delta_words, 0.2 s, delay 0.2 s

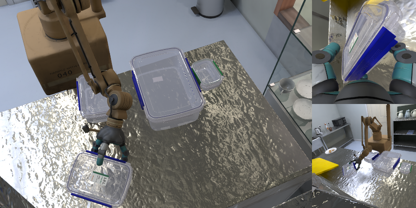R -205 1144 511, -25 57 -78, 16 82 55, 113, tips 0 -66 120, 58 34 120, -58 33 120. Camera 1251, -1 84 55, 100 2 0

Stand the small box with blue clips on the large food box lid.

R right 0 tipaway 0 close 19t500525503i500500500m499500501
